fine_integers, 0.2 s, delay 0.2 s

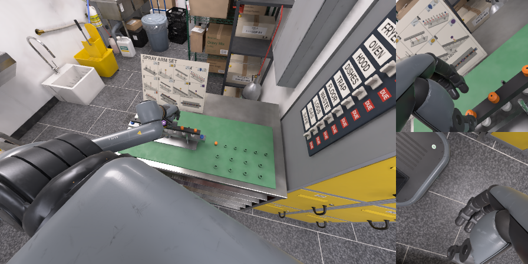R 13 -337 701, -78 0 -63, 63 1 -78, 32, tips 17 23 124, 26 71 125, 6 71 124, -15 71 121. L 414 352 1052, 4 1 -100, -97 -22 -4, 36, tips 16 -21 123, 26 -73 125, 6 -73 124, -13 -40 66. Base. Head 31 57. Camera 109 35 1618, 47 27 -84, 51 -86 0
1299,-33735,70142,-16795,-16929,8074,3158,1698,2272,12390,2570,7090,12470,560,7068,12421,-1473,7108,12121,41382,35243,105156,-24336,19361,-336,3552,1632,-2079,12326,2588,-7269,12451,560,-7293,12426,-1311,-4023,6646,0,0,0,5329,10007

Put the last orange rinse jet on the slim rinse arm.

1319,-33719,70125,-16788,-16920,8079,3106,1705,2274,12393,2568,7072,12392,560,6996,12469,-1500,7100,12125,44591,26056,104604,-23929,20086,-234,3596,1644,-2088,12329,2538,-7282,12447,560,-7302,12422,-1315,-4022,6657,2,0,-3,5324,10005
